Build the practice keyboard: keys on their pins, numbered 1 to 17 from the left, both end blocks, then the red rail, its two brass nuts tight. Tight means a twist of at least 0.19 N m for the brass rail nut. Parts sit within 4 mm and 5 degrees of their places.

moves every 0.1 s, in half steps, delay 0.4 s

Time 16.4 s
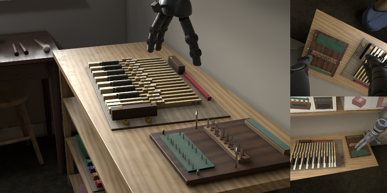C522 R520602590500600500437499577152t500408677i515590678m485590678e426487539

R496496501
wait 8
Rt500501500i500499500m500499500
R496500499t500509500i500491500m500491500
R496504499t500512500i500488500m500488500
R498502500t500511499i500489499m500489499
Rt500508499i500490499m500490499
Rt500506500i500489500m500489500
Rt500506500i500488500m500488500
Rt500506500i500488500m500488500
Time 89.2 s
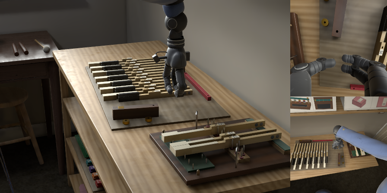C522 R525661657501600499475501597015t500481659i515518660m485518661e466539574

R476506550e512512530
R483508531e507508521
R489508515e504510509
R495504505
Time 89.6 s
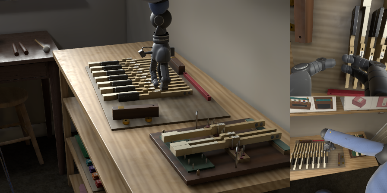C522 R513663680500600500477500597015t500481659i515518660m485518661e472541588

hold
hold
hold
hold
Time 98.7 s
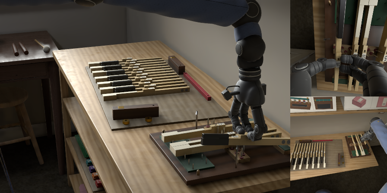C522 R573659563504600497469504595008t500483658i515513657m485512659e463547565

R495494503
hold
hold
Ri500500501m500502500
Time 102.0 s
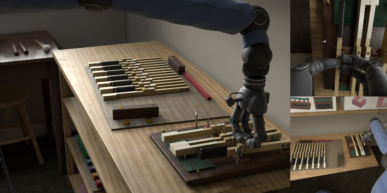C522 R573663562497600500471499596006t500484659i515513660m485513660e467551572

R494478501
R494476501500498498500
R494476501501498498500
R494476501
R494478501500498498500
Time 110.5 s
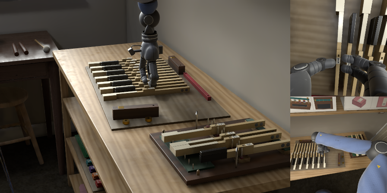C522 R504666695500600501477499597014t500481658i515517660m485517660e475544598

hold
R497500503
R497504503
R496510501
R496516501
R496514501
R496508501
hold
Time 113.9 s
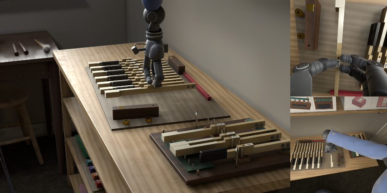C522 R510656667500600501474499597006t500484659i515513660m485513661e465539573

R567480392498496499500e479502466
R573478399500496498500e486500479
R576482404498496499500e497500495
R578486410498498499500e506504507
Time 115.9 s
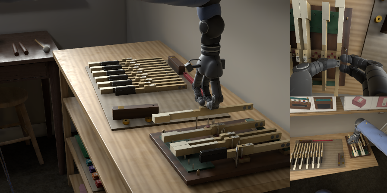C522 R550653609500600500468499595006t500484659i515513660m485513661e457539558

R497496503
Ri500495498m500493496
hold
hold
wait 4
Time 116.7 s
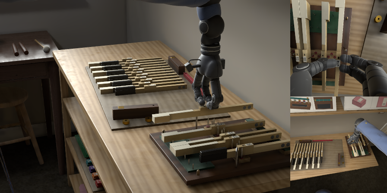C522 R550653610500600500468499595006t500484659i515513660m485513661e457539558

hold
R496494501
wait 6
R500498502
R503500503500500498500
R507502504499500494500
R510502506500500494500
R507500504
R505498503
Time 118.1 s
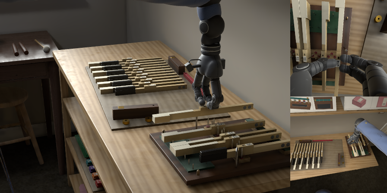C522 R550654610500600500468500595006t500484659i515513660m485513661e457540559

hold
R500496502
hold
hold
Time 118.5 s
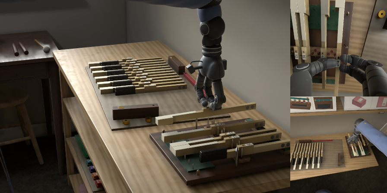C522 R552655610502600501468500595006t500484659i515513660m485513661e458540559

R496500501
R496502501
R496506501
R498510500
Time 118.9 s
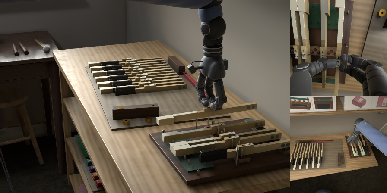C522 R553655611502600501468500595006t500484659i515513660m485513661e458540560

R498514500
R499514502
R497514503
R496514501
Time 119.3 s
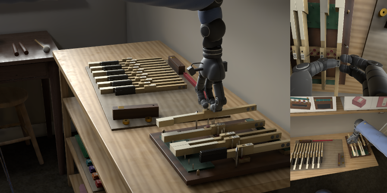C522 R553657611502600500468500595006t500484659i515513660m485513661e458541559

R496510501
R496506501t500506497i500496499m500494497
Rt500502499i500499500m500498499
R499498502t500499500i500501500m500501500
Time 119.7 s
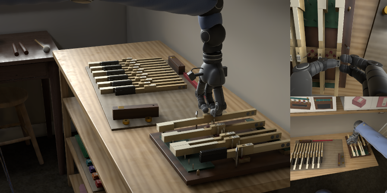C522 R553661611502600500468500595006t500484659i515513660m485513661e459543560

R499496502t500498500i500503500m500502500
Rt500496500i500504500m500504500
Rt500497500i500504500m500505500
hold
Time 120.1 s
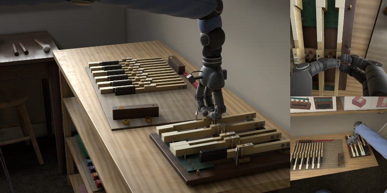C522 R553663611502600501468500595006t500484659i515513660m485513661e459544560

hold
hold
hold
R497482503
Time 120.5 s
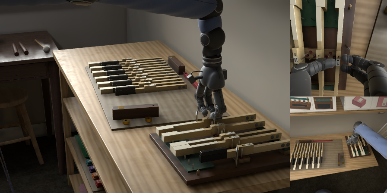C522 R553663611503600501468500595014t500481659i515517660m485517661e459545560

R492468510
R481466532e505486511
R469474556e508488516
R457488583e512494522
R448500604498502500500
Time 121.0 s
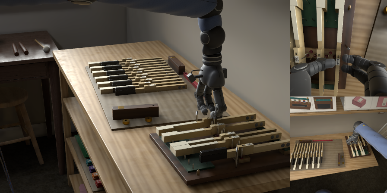C522 R553661611503600501468500595015t500481659i515517660m485518661e459544560

R443506614499504502500
R440508619500504502500e526508543
R440508619502504501500e527506549
R437508617503504503500e529506555
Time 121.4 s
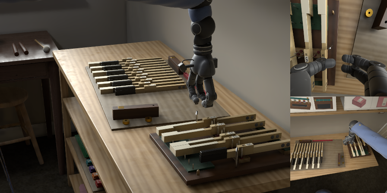C522 R545657625503600500469501595015t500481659i515517660m485518661e459541561

R439508617503504503500e530512558
R440506619500504502500e528510559
R439506617500504502500e530512569
R439506617502504501500e527502574
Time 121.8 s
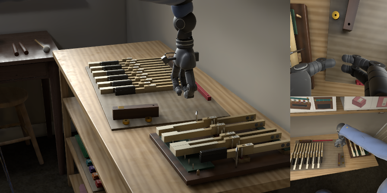C522 R532660651502600500472501596015t500481659i515517660m485518661e464541570

R443506614e523480583
R444506610500502502500e522482585
R452504593
R461506572
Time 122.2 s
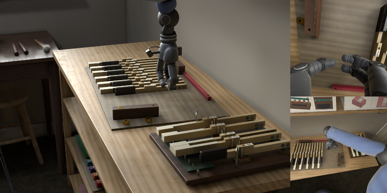C522 R518662680500600500475500597015t500481659i515517660m485518661e472541589

R475506546
R485506529502500500500
R491506515
R494506508
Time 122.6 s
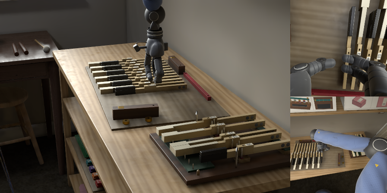C522 R508664699500600499476500597015t500481659i515517660m485518661e475538602

hold
hold
hold
hold
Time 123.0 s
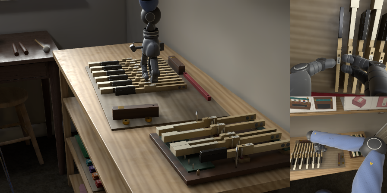C522 R505666705500600500476500597015t500481659i515517660m485518661e477541608

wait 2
R498500500
R498506500
R498512500
R498516500
R498512500e501506506
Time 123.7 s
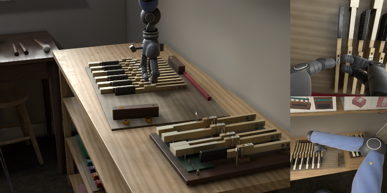C522 R505666705500600500476500597015t500481659i515517660m485518661e477541608

R498506500
R499500502
hold
Rt500507500i500495500m500494499
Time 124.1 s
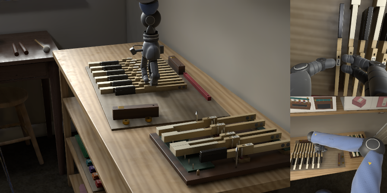C522 R505669705499600500476500597015t500481659i515517660m485518661e477543608

hold
Ri500495500m500494500
Rt500499500i500495500m500495500
Rt500501498i500498499m500499499
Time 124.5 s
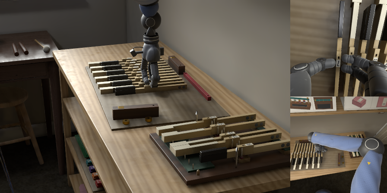C522 R506670705500600500476500597014t500481659i515517660m485518661e477543609

Rt500504496i500497497m500497497
Rt500508495i500496497m500496497
Ri500495497
Rt500508496m500495497
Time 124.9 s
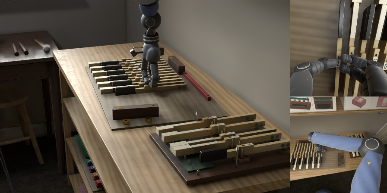C522 R506670705500600500476499597005t500484660i515512661m485512661e477543609

Ri500494497
hold
Rm500494497
hold
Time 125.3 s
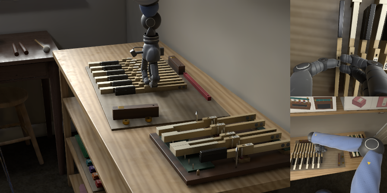C522 R506670705500600500476500597005t500485659i515513660m485513660e477543609

R498492500
R498482499
R498470490
R500462475
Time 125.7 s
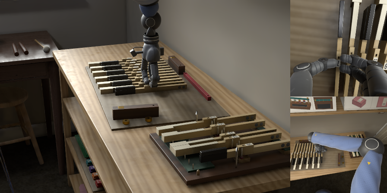C522 R506670705500600500476500597005t500485659i515513660m485513660e477543609

R505462447
R511468415e480488421
R516474393500498500500e473488410
R521476381e467490403
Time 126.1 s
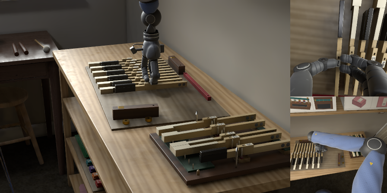C522 R506666703500600500476499597005t500485659i515513660m485513660e477541607

R527476380500498500500e464494408
R531474380498498500500e463494414
R535474379498496500500e463498421
R539476380498496500500e463500427
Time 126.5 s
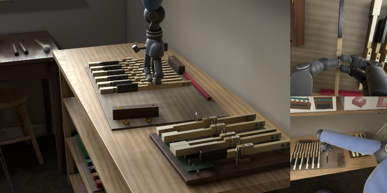C522 R509660683500600501475499597005t500485659i515513660m485513660e472537591

R544478383e466500439
R549478384498498500500e471500450
R553476385498496500500e472498456
R556478389498496499500e479502466
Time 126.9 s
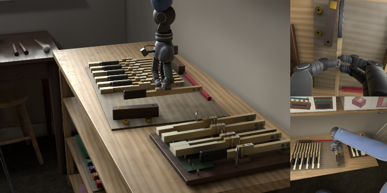C522 R517655656499600501473499596005t500485659i515513660m485513660e463535570

R561482391498496499500e486506477
R564486395e493506487
R566494396498498499500e500506498
R569500400e509508510
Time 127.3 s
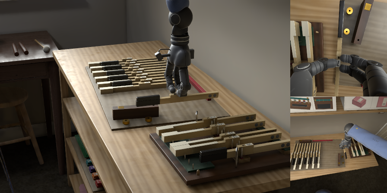C522 R529651630499600501471498596005t500485659i515513660m485513660e455535557

R564502413e518512520
R553504433e518512522
R539504453
R525508469
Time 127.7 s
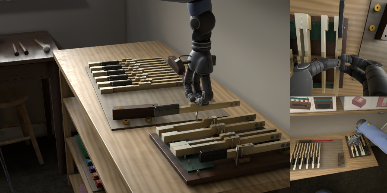C522 R544650606498600501469498595005t500485659i515513660m485513660e453535553

R514508484
R505504495
R502500500
hold
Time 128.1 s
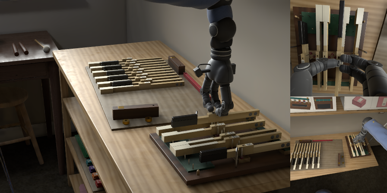C522 R555652591498600501469499595005t500485659i515513660m485513660e455537556

hold
hold
hold
hold
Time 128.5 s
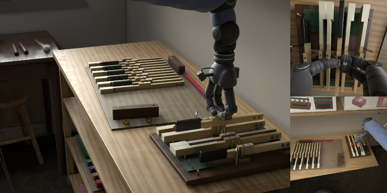C522 R557654589499600500469499595005t500485659i515513660m485513660e456538557

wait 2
R499496502
R503498505500500498500
R512500507497500495500
R517500508494500493500
R515500509
R512500507
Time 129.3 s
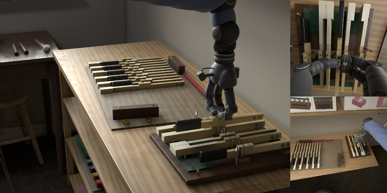C522 R557654590499600500469500595005t500485659i515513660m485513660e456538558

R510498506
R507494504
hold
hold
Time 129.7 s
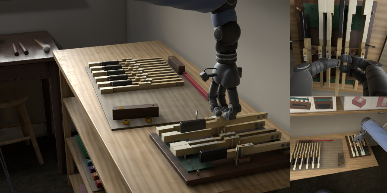C522 R561655591502600498469503595005t500485659i515513660m485513660e458538560

hold
R498496500
R499500502
R497502503
